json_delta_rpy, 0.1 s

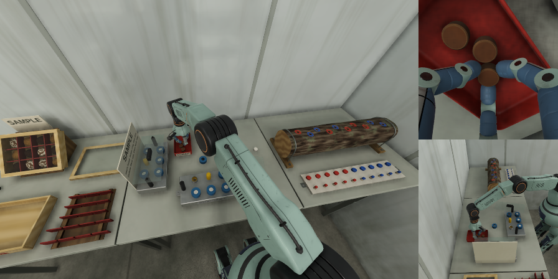R 640 195 841, -1 1 -100, 97 23 -1, 19, tips 0 -17 146, 15 9 146, -15 9 146. Base. Camera 48 190 1519, 63 -17 -75, -25 -97 0

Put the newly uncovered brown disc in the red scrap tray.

{"arm": {"grip": 0.03, "thumb": {"thumb_x": 0.0, "thumb_y": -3.0, "thumb_z": 1.0}, "index": {"index_x": 4.0, "index_y": 2.0, "index_z": 1.0}, "middle": {"middle_x": -4.0, "middle_y": 1.0, "middle_z": 1.0}}}
